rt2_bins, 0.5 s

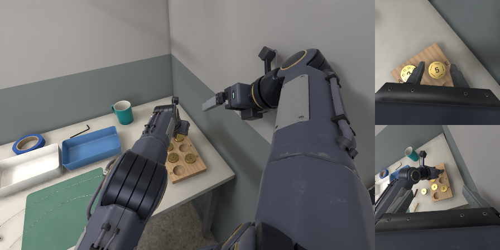R 351 -313 1178, 67 12 -73, -20 -92 -33, 110. L 571 -269 912, 39 -35 -85, -68 -74 0, 56. Camera 45 -40 1498, 64 -33 -69, -46 -89 0

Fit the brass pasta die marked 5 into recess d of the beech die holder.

0 128 128 128 128 128 128 0 128 128 109 128 128 128 124
